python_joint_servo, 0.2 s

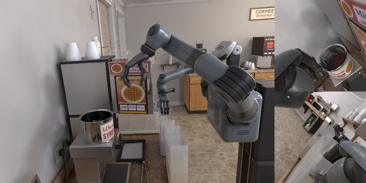R joints 76 121 -81 128 162 -65 -87, 358 -267 207, 0 30 -95, 0 95 30, 0, tips 17 44 122, 24 58 125, 6 59 124, -14 60 120. L joints 125 79 -77 109 101 -89 59, 524 151 520, 0 0 -100, -100 0 0, 36, tips 17 -20 124, 26 -73 125, 6 -73 125, -15 -74 121. Torso joints 717. Camera 459 979 712, 7 -96 -27, -100 -5 -6
right.servo_j([1.327, 2.110, -1.413, 2.243, 2.825, -1.131, -1.526])
right.gripper.move(0.000)
right.move_thumb(0.017, 0.044, 0.122)
right.move_index(0.024, 0.058, 0.125)
right.move_middle(0.006, 0.059, 0.124)
right.move_ring(-0.014, 0.060, 0.120)
left.servo_j([2.181, 1.376, -1.352, 1.909, 1.761, -1.560, 1.029])
left.gripper.move(0.036)
left.move_thumb(0.017, -0.020, 0.124)
left.move_index(0.026, -0.073, 0.125)
left.move_middle(0.006, -0.073, 0.125)
left.move_ring(-0.015, -0.074, 0.121)
torso.move(0.717)

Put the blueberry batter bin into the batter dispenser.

right.servo_j([1.342, 2.125, -1.399, 2.243, 2.859, -1.149, -1.520])
right.move_thumb(0.022, 0.072, 0.106)
right.move_index(0.023, 0.037, 0.115)
right.move_middle(0.006, 0.050, 0.120)
right.move_ring(-0.014, 0.056, 0.119)
left.servo_j([2.182, 1.381, -1.351, 1.915, 1.762, -1.561, 1.031])
